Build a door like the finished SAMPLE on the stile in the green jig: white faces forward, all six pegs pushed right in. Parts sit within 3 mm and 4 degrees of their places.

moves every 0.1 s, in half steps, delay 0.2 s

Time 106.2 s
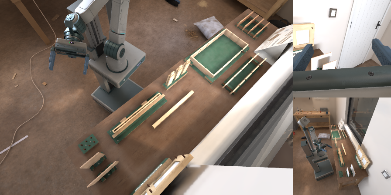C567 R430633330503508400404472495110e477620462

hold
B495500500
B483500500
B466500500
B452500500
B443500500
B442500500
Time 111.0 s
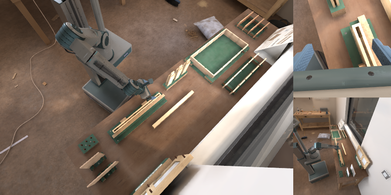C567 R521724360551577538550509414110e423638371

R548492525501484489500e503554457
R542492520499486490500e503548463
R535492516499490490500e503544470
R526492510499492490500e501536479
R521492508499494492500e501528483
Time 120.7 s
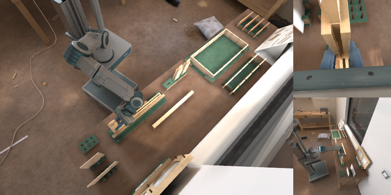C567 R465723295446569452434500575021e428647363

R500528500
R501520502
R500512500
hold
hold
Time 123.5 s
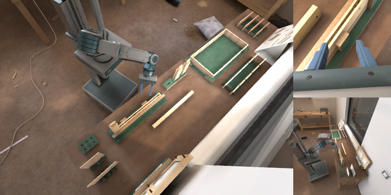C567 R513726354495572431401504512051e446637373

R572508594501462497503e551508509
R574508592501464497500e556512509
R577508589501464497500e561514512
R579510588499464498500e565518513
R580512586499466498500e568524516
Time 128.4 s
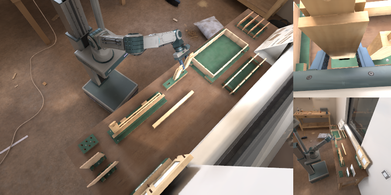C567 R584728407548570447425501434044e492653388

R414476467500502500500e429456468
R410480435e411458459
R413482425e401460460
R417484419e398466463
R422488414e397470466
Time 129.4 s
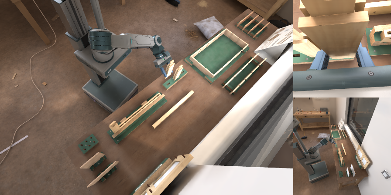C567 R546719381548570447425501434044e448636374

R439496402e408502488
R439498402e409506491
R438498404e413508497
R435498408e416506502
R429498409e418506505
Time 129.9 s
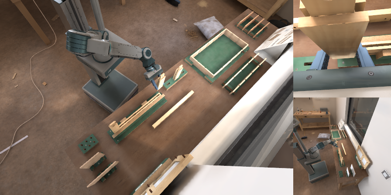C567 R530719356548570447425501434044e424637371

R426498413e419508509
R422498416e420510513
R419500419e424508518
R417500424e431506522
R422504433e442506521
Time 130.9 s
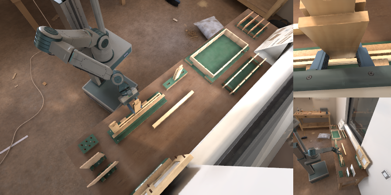C567 R496720319548569446425501434044e393642376

hold
hold
hold
R502504499
R502508499
R501512497
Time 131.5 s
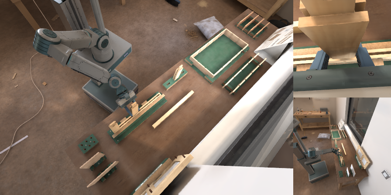C567 R494722318548569446425501434044e393643376

R500514500
R500520500
R500526500
R500530500e493530479
R501528502e492530482
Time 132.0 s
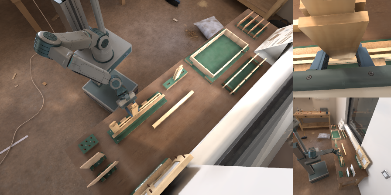C567 R495726318548569446425501434044e392647373

R501520502e494522487
R501512502e498512492
R501506502
hold
hold
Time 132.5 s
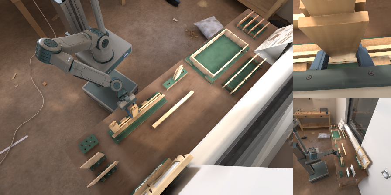C567 R495731318548569446425501434044e391651370

R500504500501498502515
hold
R500504500502500499500
hold
R500498500500500500500
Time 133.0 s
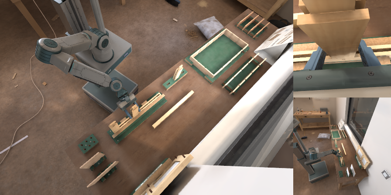C567 R495732318548569446425501434059e391651370

hold
hold
hold
R482482523
R470468545e472464545
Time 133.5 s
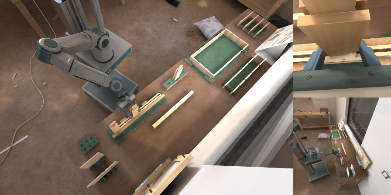C567 R495732318548569447425501434059e391651370

R487466571e483468537
R526482582e507484510
R559498584e540496481
R575508583e561504461
R580512579e580506453
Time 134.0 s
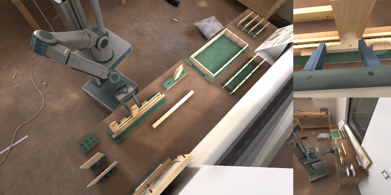C567 R495726332548569446425501434059e391645375

R582514579e591506456
R581512581e599506462
R581512581e607508468
R580512579e613508474
R580512579e618508481
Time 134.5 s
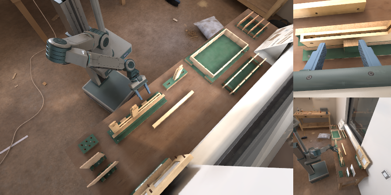C567 R514729352548569446425501434059e414647365

R580512579e620510489
R580512579e623514496
R580512579e623516504
R580512579e622518513
R580512579e618522521
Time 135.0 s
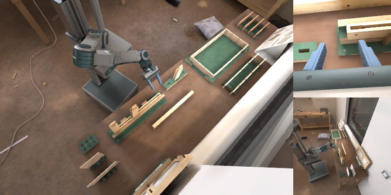C567 R534732372548570447425501434059e444650362

R580512579e614524527
R580512579e612526533
R577512576e605526538
R568510566e588524537
R553508552e567522531
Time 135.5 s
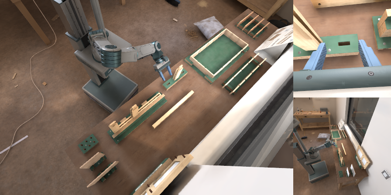C567 R554736392548570447425501434059e473656370

R531504532
hold
hold
hold
hold
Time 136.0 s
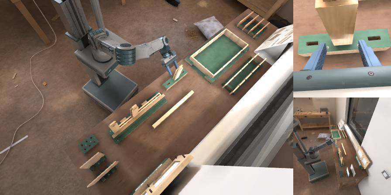C567 R563737401548570447425501434059e482659374

R512512486
R524526471
R532534462
R529530467e508528491
R517518480e504522492
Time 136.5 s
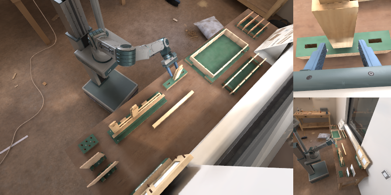C567 R566740397548570447425501434059e483661373

R506508492
hold
R500498500500500500460
R500500500500500500460
R500500500500500500460
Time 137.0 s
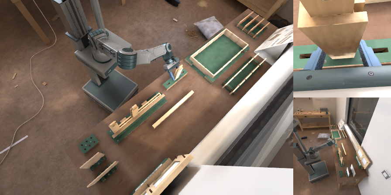C567 R569743394548570447425501434059e483664372

R500500500500500500490
R500500500500500500490
R500500500500500500490
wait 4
R500476500
R500450500
R500422500e475456508
R498416501e473456507
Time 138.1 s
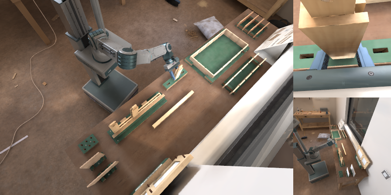C567 R570741394548570447425501434044e482661373

R500440500e481470506
R500474500
hold
hold
hold
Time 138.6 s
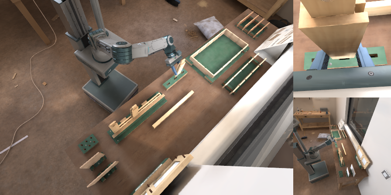C567 R569728394548570447425501434044e478655374

R481488475
R460474448e438478476
R439462423e407470467
R433464416e399472467
R430468413e393474474
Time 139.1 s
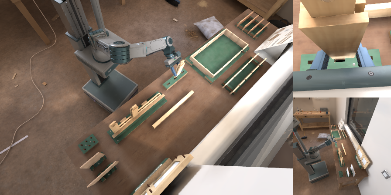C567 R564724388548570447425501434044e468651370

R426476413e391480476
R423486411e391488480
R422492414e394494484
R427500423e403500487
R436506432e417504491
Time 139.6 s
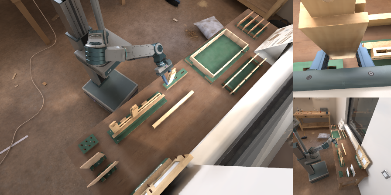C567 R546718366548570447425501434044e440647364

R451518451e441512492
R464526465e461516489
R480520483
R493508492
R500502500
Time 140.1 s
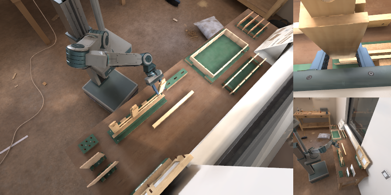C567 R533722352548570447425501434044e426649361

hold
hold
R500504500
R500508500
R500512500
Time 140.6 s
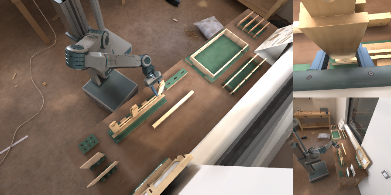C567 R533722352548570447425501434044e427650361

R500514500
R500522500
R500528500
R498530501e508522487
R499526503e506522487
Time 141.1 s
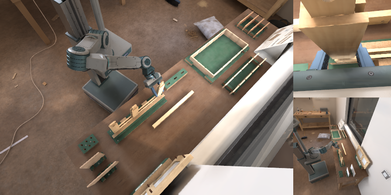C567 R533727352548570447425501434044e428652360

R500520500
R500514500
hold
hold
hold
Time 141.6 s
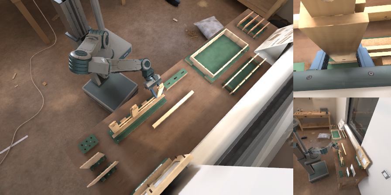C567 R533731352548569446425501434044e429655358

hold
R500506500501500502515
hold
hold
hold
hold
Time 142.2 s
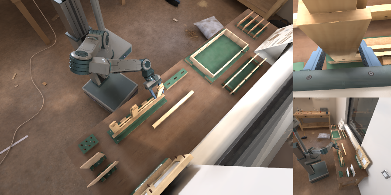C567 R533732352548570447425501434059e430655358

hold
R480480521
R457462537498498501500e459464524
R437454527492488501500e421460530
R428464498486476502500e395472532
R426474471482468504500e379482537
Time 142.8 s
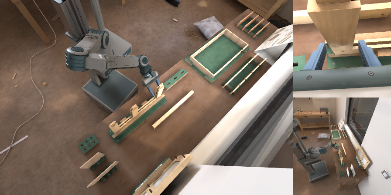C567 R526726357549569447427499431059e422650361

R429480462480464504500e378494539
R435484456480464504500e386500543
R435484454480464504500e394500549
R435484454478466503500e405496556
R433484454478466503500e420486564
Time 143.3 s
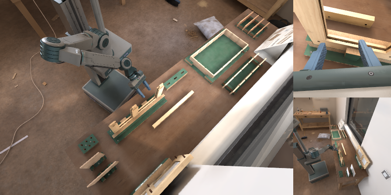C567 R509721348562562452451484415059e393647372

R432488452481464506500e443470571
R430486451482464510500
R428488447483466512500
R425488444484468516500
R422492439486470521500
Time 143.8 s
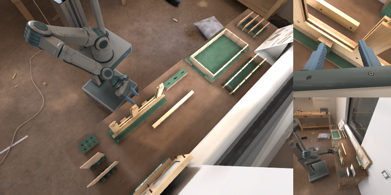C567 R492717336572559462480466408059e382638389

R421492437487472525497
R423492438488474529500
R423494437491476532496
R425496436493480536500
R425498436493484538496
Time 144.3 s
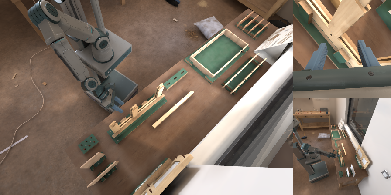C567 R472716320565570472511455411052e397624398

R427498435493486538500
R429498437494488540497
R433500435496492539500
R436498437496494539497
R436500439496494541500
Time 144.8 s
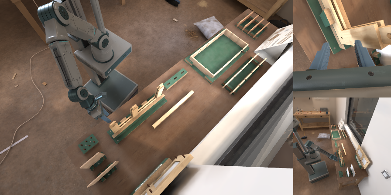C567 R454715304543587475536459416045e408623393

R437500441494494542497
R439500442494496542500
R439498442496496541496
R439498440496496541500
R441498439496496541497
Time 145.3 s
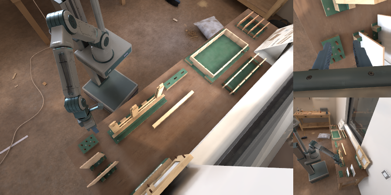C567 R438715289512596473552471420035e417626385

R439498440494496542500
R441498439494494542497
R441498439496494539500
R441496441496496539500
R448496449496496535500
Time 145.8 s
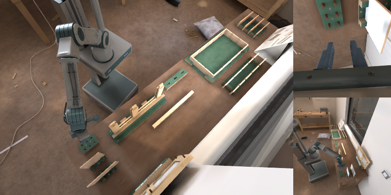C567 R422714273479593470563489423029e424634374

R462498460497496528500
R477500476
R491502490498500507500
hold
R503500501
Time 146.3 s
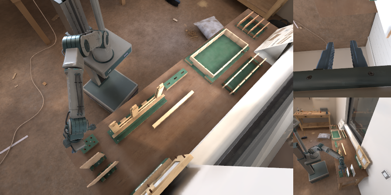C567 R413713265462587467565500424029e428640368

hold
hold
B501500500
B508500500
B521500500
B537500500
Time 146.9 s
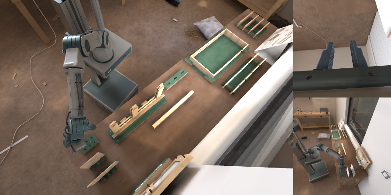C567 R413713265462586467565500424029e429640368

B551500501
B560500501
B563500501
B561500500
B555500500
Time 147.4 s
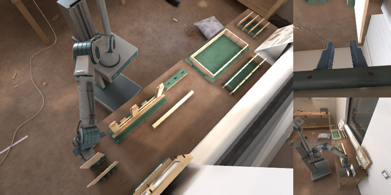C567 R431714252462586467565500424029e449640354

B545500500
B531500500
B514500500
hold
hold
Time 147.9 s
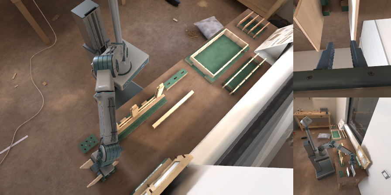C567 R450714238462586467566500424029e465640342

hold
hold
hold
hold
hold
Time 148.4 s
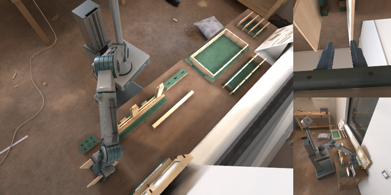C567 R450714238462586467566500424029e464640342

R512520486
R523542474
R523558474
R511554488
R502532499
hold
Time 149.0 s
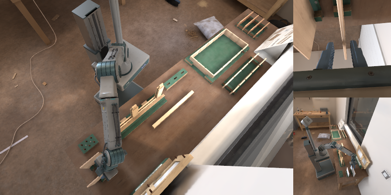C567 R453722234462586467565500424029e467646337

hold
R500500500500500500470
R500500500
hold
hold
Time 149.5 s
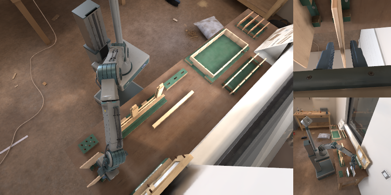C567 R453725234462586467565500424012e467647337

hold
hold
R500472500
R500444500
R500414500
R501410502
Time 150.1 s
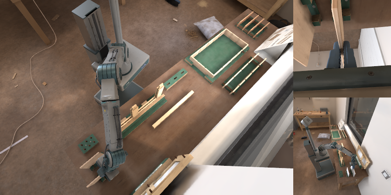C567 R453720234462586467565500424005e467645338

R502434499
R500472500
hold
hold
hold
